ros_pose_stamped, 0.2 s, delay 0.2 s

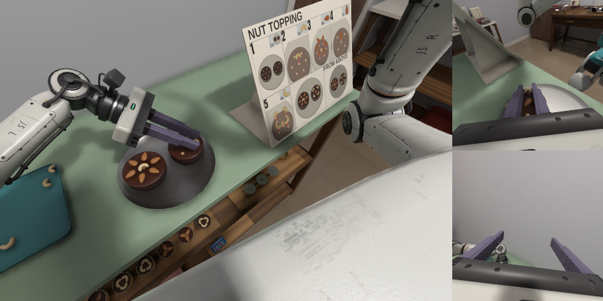R 447 -153 429, 79 61 -7, 61 -79 4, 128. L 458 -100 66, -36 -74 -56, -90 43 0, 24. Camera 137 -33 443, 54 -26 -80, -44 -90 0
right_pose: {position: {x: 0.4466, y: -0.1530, z: 0.4288}, orientation: {x: -0.688, y: -0.248, z: -0.650, w: 0.207}}
right_gripper: {position: 0.1280}
left_pose: {position: {x: 0.4584, y: -0.1003, z: 0.0661}, orientation: {x: 0.471, y: -0.748, z: 0.247, w: 0.396}}
left_gripper: {position: 0.0236}

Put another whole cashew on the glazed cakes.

right_pose: {position: {x: 0.4466, y: -0.1530, z: 0.4288}, orientation: {x: -0.688, y: -0.247, z: -0.650, w: 0.207}}
left_pose: {position: {x: 0.4584, y: -0.0998, z: 0.0576}, orientation: {x: 0.471, y: -0.748, z: 0.248, w: 0.396}}
left_gripper: {position: 0.0386}
